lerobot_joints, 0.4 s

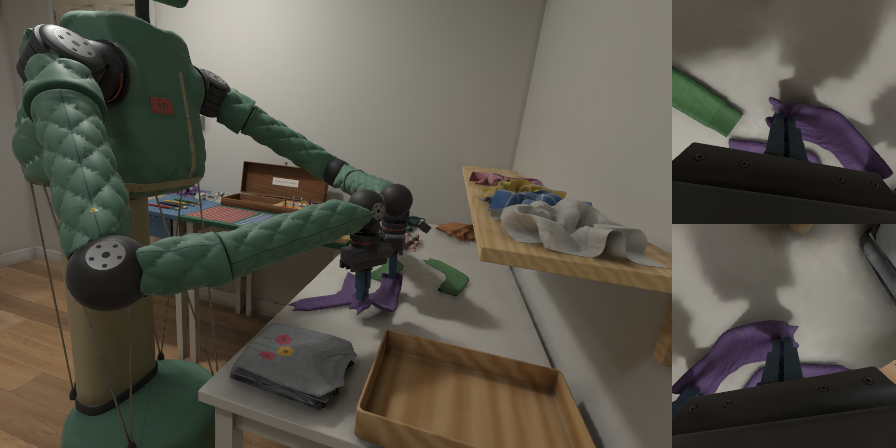R joints 46 27 -58 98 -132 101 86, 769 -80 841, 7 -4 -100, -52 -85 0, 3. L joints 58 31 -72 93 -122 90 67, 812 91 841, 8 2 -100, 17 -99 0, 3. Torso joints 754. Base. Camera 931 -849 1213, -29 92 -25, 94 32 8
{"right_j1.pos": 46.4, "right_j2.pos": 27.4, "right_j3.pos": -57.7, "right_j4.pos": 98.1, "right_j5.pos": -131.9, "right_j6.pos": 100.9, "right_j7.pos": 86.1, "right_grip.pos": 3, "left_j1.pos": 58.0, "left_j2.pos": 30.7, "left_j3.pos": -71.6, "left_j4.pos": 92.6, "left_j5.pos": -121.7, "left_j6.pos": 89.9, "left_j7.pos": 66.6, "left_grip.pos": 3, "t1.pos": 753.5, "forward.pos": 0.0, "left.pos": 0.0, "turn_left.pos": 0.0}

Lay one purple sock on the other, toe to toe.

{"right_j1.pos": 45.3, "right_j2.pos": 30.5, "right_j3.pos": -61.7, "right_j4.pos": 107.2, "right_j5.pos": -130.4, "right_j6.pos": 101.8, "right_j7.pos": 96.9, "right_grip.pos": 0, "left_j1.pos": 55.8, "left_j2.pos": 34.6, "left_j3.pos": -72.2, "left_j4.pos": 101.5, "left_j5.pos": -121.9, "left_j6.pos": 90.7, "left_j7.pos": 68.3, "left_grip.pos": 0, "t1.pos": 753.6, "forward.pos": -0.1, "left.pos": 0.0, "turn_left.pos": 0.0}
